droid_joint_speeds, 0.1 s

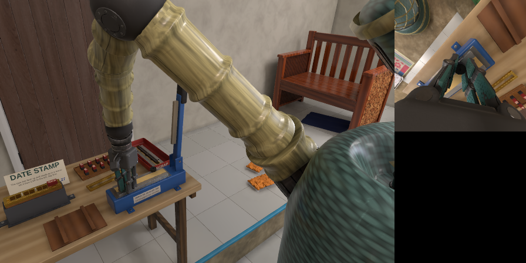R joints 138 -3 -45 122 52 -40 44, 520 -532 91, 0 0 -100, 83 -56 -1, 19. Torso joints 582. Base. Camera 415 259 695, -16 -87 -46, -98 18 0

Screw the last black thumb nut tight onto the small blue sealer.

[-0.28, -0.29, -0.26, 0.03, 0.45, -0.25, 1.62, 0.90, 0.000, 0.000, 0.000, 0.00]
